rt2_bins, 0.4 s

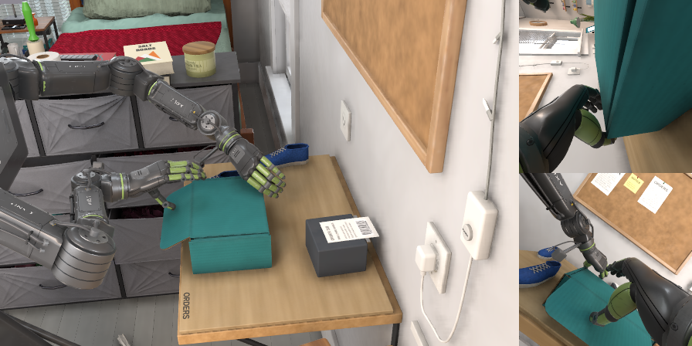R 465 35 128, 68 18 -71, 69 17 71, 93, tips 15 -2 124, 21 106 124, 4 106 125, -12 107 122, -28 104 102. L 682 80 90, 76 -10 -64, 0 99 -15, 54, tips 12 -13 124, 21 -82 125, 4 -81 125, -12 -81 122, -27 -84 109. Base. Camera 570 -1110 836, 6 86 -51, 100 -9 -4

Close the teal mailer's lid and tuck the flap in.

0 135 127 98 127 127 128 0 129 128 128 128 128 128 128 128 128 128 128 128 128 128 128 128 128 128 128 128 128 111 130 129 128 128 128 128 128 128 128 128 128 128 128 128 128 128 128 128
